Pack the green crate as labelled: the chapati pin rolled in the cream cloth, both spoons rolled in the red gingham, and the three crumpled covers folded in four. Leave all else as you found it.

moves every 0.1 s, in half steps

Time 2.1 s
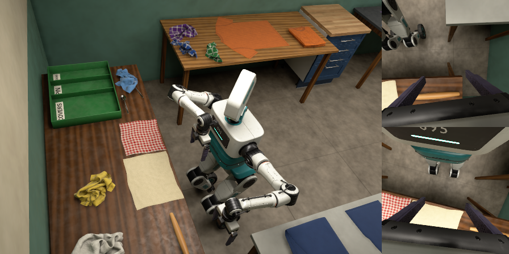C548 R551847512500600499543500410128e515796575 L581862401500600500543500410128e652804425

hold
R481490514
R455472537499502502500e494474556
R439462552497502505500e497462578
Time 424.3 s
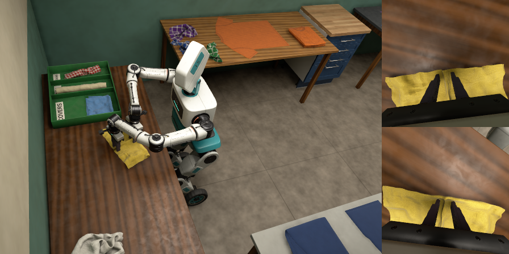C548 R451902567492599493565500424035e444821645 L428903548500600500435500576035e492831509

hold
hold
R501510502500500500496 L500506500500500500495
hold
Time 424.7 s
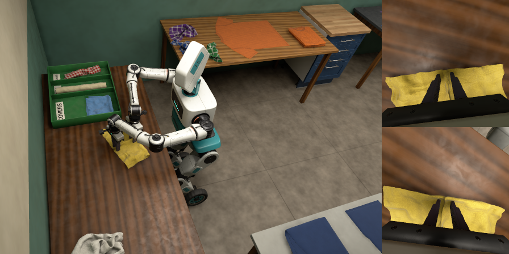C548 R451902567492599493565500424031e444821645 L428903548499600500435500576031e492831509

hold
hold
R501510502502500499495 L499506498499500498495
hold
hold
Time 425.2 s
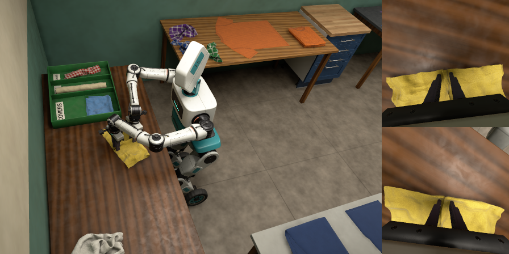C548 R451902567492599493565500424026e444821645 L428903548500600500435500576026e492831509

hold
R499510502500500500495 L500506500500500500496
hold
hold
hold
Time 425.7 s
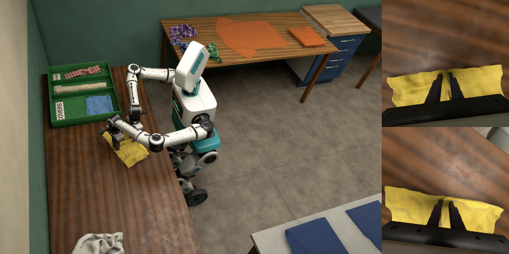C548 R451902567492599493565500424022e444821645 L428903548499600500435500576022e492831509

R499510502502500499495 L499506498502500499495
hold
hold
R499510502 L500506500
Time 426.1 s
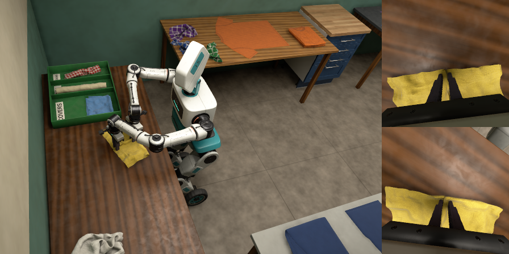C548 R451902567492599493565500424017e444821645 L428903548499600500435499576017e492831508

R499510502500500500495 L500506500499500498495
hold
hold
hold
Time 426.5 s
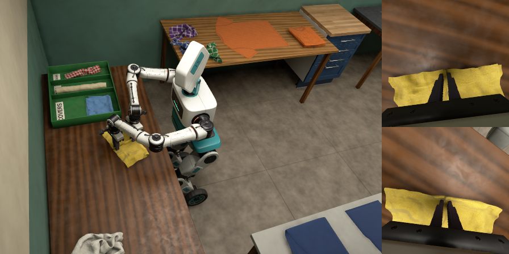C548 R451902567492599493565500424013e444821645 L428903548500600500435500576013e492831509

R499510502502500499496 L500506500500502500496
hold
L500506500500500500500
hold
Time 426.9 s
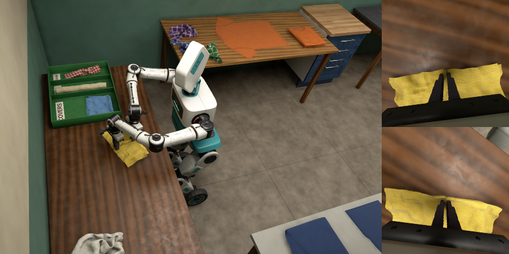C548 R451902568492599493565500424008e444821645 L428903548499600500435500576011e492831509

R501510502500500500497 L500506500500500500494
L500506500500500500494
R500510500500500500504 L499506498499500498497
hold
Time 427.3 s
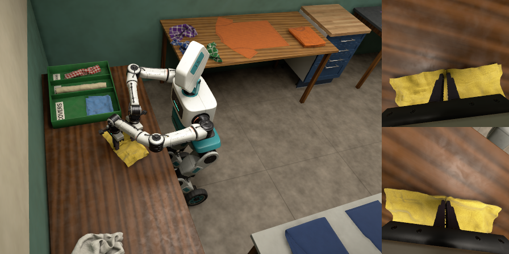C548 R451902568491599493565500424003e444821645 L428903548500600499435500576010e492831509

R501510502502502499495 L500506500502500499495
hold
hold
hold
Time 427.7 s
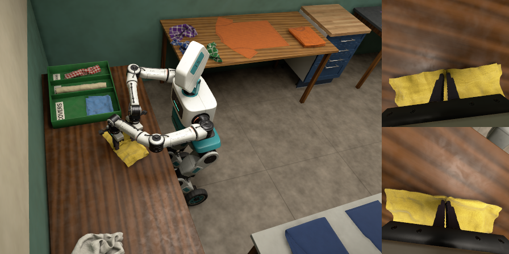C548 R451902568491599493564500423003e444821645 L428903548499600500435499576009e492831509

hold
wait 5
R501506502 L499500498
R501500502 L499494498
R501496502 L499490498
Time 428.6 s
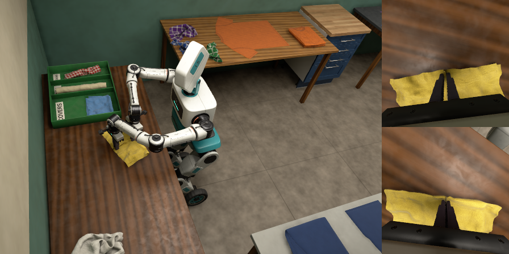C548 R451902568492599494564501424002e444821645 L428902548500600500435500576009e492831508

R500490500 L500486500
R500478500 L500478500e499480502
R500470500 L500470500499500498500
R500466500 L502466499
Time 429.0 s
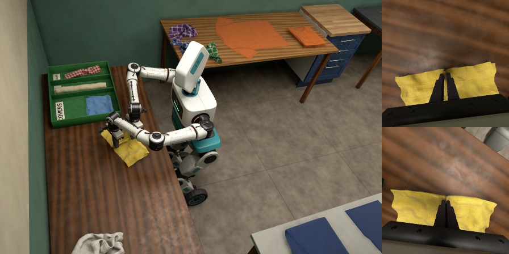C548 R451897568491599494564501423002e445819645 L428896548500600500435500576009e492828509

R500466500 L500466500
R500466500e504478505 L500468500502500499500
R500470500e504478505 L500470500501500498500
R500482500 L500482500
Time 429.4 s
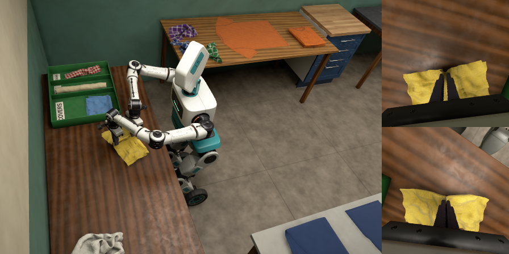C548 R451890568491599493564500423002e445815646 L428889548501600501435500576009e492824509

hold
L500500500
hold
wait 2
R496472501499498498500 L498474499502498499500
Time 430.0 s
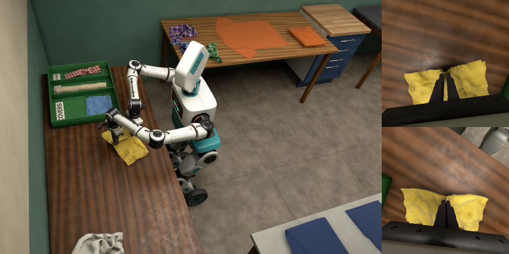C548 R451889568492599494564501423002e445814646 L428889548501600501435500576009e492824510

R494444502499494498500 L495446497502496499500
R492434502500494500500 L497434497501494498500
R492436500500494500500 L497436497501494498500
R492438500500494500500 L497436497501494498500
